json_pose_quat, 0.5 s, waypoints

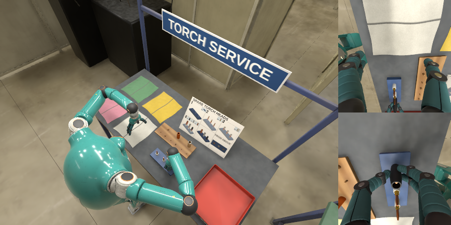R 329 -271 910, -1 3 -100, -100 1 1, 16, tips 0 -16 145, 12 14 145, -12 20 147. L 341 94 988, -1 -1 -100, 100 -10 -1, 126, tips 0 75 145, 12 -74 147, -12 -74 147. Base. Camera 7 -566 2166, 41 41 -82, 70 -71 0
{"right": {"position": [0.329, -0.271, 0.910], "rotation": [0.009, -0.704, 0.710, 0.014], "gripper": 0.016, "thumb": [0.000, -0.016, 0.145], "index": [0.012, 0.014, 0.145], "middle": [-0.012, 0.020, 0.147]}, "left": {"position": [0.341, 0.094, 0.988], "rotation": [0.002, -0.741, -0.672, 0.008], "gripper": 0.126, "thumb": [0.000, 0.075, 0.145], "index": [0.012, -0.074, 0.147], "middle": [-0.012, -0.074, 0.147]}, "base": [0.000, 0.000, 0.000]}

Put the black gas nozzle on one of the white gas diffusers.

{"right": {"position": [0.329, -0.271, 0.905], "rotation": [0.008, -0.704, 0.710, 0.011], "gripper": 0.001, "thumb": [0.000, -0.008, 0.142], "index": [0.012, 0.010, 0.145], "middle": [-0.012, 0.009, 0.143]}, "left": {"position": [0.341, 0.095, 0.988], "rotation": [0.000, -0.741, -0.672, 0.009]}}
